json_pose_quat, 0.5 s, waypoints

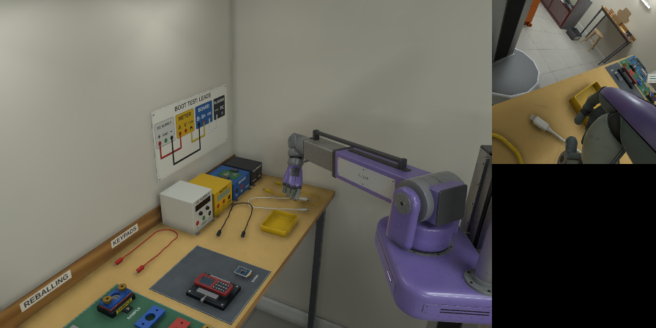R 373 -471 47, 7 -6 -100, 5 100 -6, 7, tips 18 29 104, 18 66 105, 6 36 87, -9 31 78, -18 32 70. Base. Camera 442 953 845, 8 -91 -41, -100 -9 0
{"arm": {"position": [0.373, -0.471, 0.047], "rotation": [0.037, 0.023, 0.999, -0.031], "gripper": 0.007, "thumb": [0.018, 0.029, 0.104], "index": [0.018, 0.066, 0.105], "middle": [0.006, 0.036, 0.087], "ring": [-0.009, 0.031, 0.078], "little": [-0.018, 0.032, 0.070]}, "base": [0.000, 0.000, 0.000]}

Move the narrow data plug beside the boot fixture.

{"arm": {"position": [0.343, -0.466, -0.004], "rotation": [-0.010, -0.003, 1.000, -0.001], "thumb": [0.018, 0.030, 0.104], "index": [0.018, 0.065, 0.105], "middle": [0.005, 0.036, 0.087], "ring": [-0.009, 0.031, 0.077], "little": [-0.018, 0.033, 0.070]}}
